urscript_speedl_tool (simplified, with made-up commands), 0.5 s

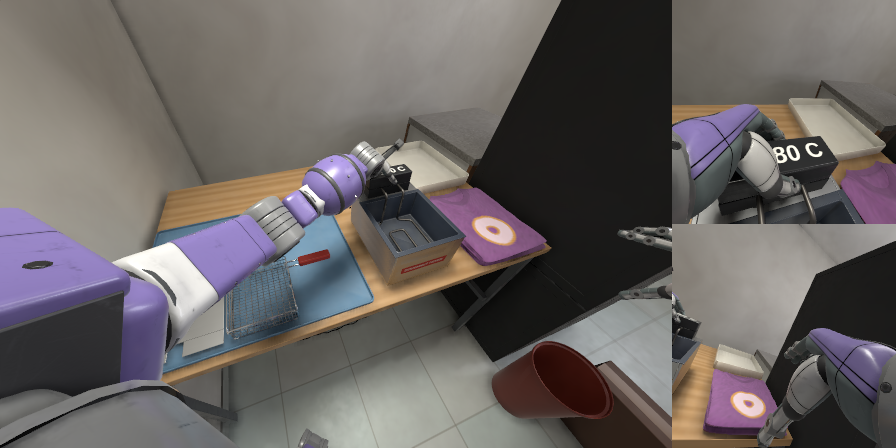R 560 358 248, -13 74 66, 11 -65 75, 96, tips 15 -12 123, 21 106 124, 4 106 125, -13 107 122. L 174 407 630, 64 73 22, 32 0 -95, 46, tips 14 -16 125, 21 -76 125, 4 -76 126, -13 -77 122. Base. Head 26 45. Camera 613, 0 71 71, 100 0 0

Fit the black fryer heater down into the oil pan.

right: speedl(in_tool([0.000, 0.000, 0.000, 0.00, 0.00, 0.00]), a=5)
right: rq_move(0)
right: set_thumb([0.000, 0.000, 0.000])
right: set_index([0.000, 0.000, 0.000])
right: set_middle([0.000, -0.002, 0.000])
right: set_ring([0.000, 0.000, 0.000])
left: speedl(in_tool([-0.002, 0.000, 0.001, 0.00, -0.01, -0.01]), a=5)
left: rq_move(173)
left: set_thumb([0.000, 0.000, 0.000])
left: set_index([0.000, 0.000, 0.000])
left: set_middle([0.000, 0.000, 0.000])
left: set_ring([0.000, 0.000, 0.000])
set_base([0.000, 0.000, 0.000])
set_head([0.00, 0.00])
